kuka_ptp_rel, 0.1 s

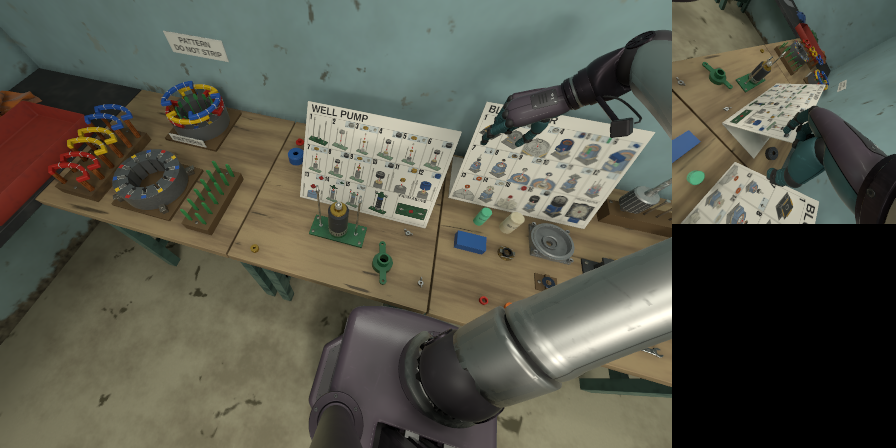R joints 46 41 46 72 10 81 -116, 565 -58 313, 19 4 -98, -23 97 -1, 42, tips 15 7 124, 15 86 125, 6 43 74, -10 40 66, -22 39 59. Torso joints 670. Base. Head 17 61. Camera 5 171 778, 46 14 -88, 29 -96 0

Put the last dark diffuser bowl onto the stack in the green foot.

PTP_REL {A1 -2.81, A2 1.29, A3 -0.09, A4 -2.47, A5 -0.32, A6 -1.08, A7 1.43}
GRIP(44.6)
